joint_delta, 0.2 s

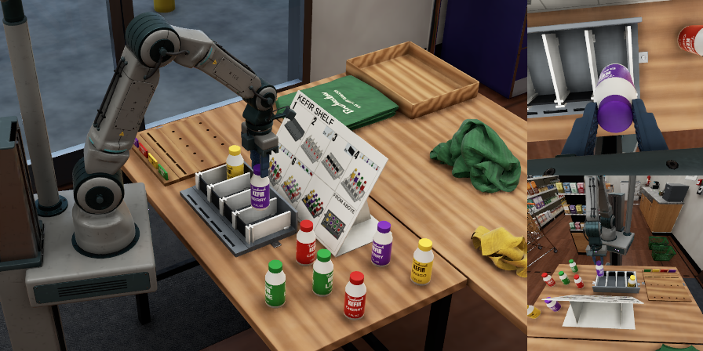R joints -2 19 18 117 -8 45 4, 469 125 206, 0 0 -100, 35 -94 0, 33. Torso joints 566. Base. Camera 150 -1624 1438, 15 80 -58, 98 -19 0

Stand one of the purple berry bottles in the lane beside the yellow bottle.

R449515529457488532581494 B500500500
